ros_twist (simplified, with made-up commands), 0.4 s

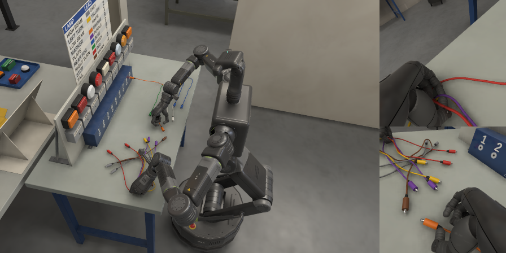R 369 -74 21, -29 35 -89, 78 63 0, 12, tips 18 28 107, 17 66 108, 6 43 74, -10 40 66, -21 39 59. L 386 345 -6, 29 -12 -95, -40 -92 0, 0, tips 19 -38 104, 20 -50 105, 6 -45 62, -10 -43 56, -22 -42 51. Base. Camera 71 1073 1299, 8 -68 -73, -98 -20 8

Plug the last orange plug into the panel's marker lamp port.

right_twist: {linear: {x: -0.018, y: 0.027, z: -0.056}, angular: {x: 0.00, y: 0.00, z: -0.06}}
right_gripper: {position: 0.012}
right_thumb: {thumb_x: 0.000, thumb_y: 0.000, thumb_z: 0.000}
right_index: {index_x: 0.000, index_y: 0.000, index_z: 0.000}
right_middle: {middle_x: 0.000, middle_y: 0.000, middle_z: 0.000}
right_ring: {ring_x: 0.000, ring_y: 0.000, ring_z: 0.000}
right_little: {little_x: 0.000, little_y: 0.000, little_z: 0.000}
left_twist: {linear: {x: 0.000, y: 0.000, z: 0.000}, angular: {x: 0.00, y: 0.00, z: 0.00}}
left_gripper: {position: 0.000}
left_thumb: {thumb_x: 0.000, thumb_y: 0.000, thumb_z: 0.000}
left_index: {index_x: 0.000, index_y: 0.000, index_z: 0.000}
left_middle: {middle_x: 0.000, middle_y: 0.000, middle_z: 0.000}
left_ring: {ring_x: 0.000, ring_y: 0.000, ring_z: 0.000}
left_little: {little_x: 0.000, little_y: 0.000, little_z: 0.000}
cmd_vel: {linear: {x: 0.000, y: 0.000}, angular: {z: 0.000}}
